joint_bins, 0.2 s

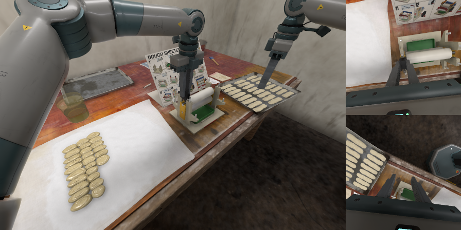R joints 119 47 -107 82 -71 97 -22, 649 -376 235, 0 1 -100, -82 57 1, 53. L joints 114 3 -107 71 -63 84 101, 652 -56 185, 1 0 -100, 62 -78 0, 20. Torso joints 604. Base. Head 0 42. Camera 139 -2 516, 74 0 -67, 0 -100 0

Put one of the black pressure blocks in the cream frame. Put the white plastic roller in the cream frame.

128 128 128 127 128 128 128 106 125 128 126 130 126 125 129 0 128 128 128 128 128 128
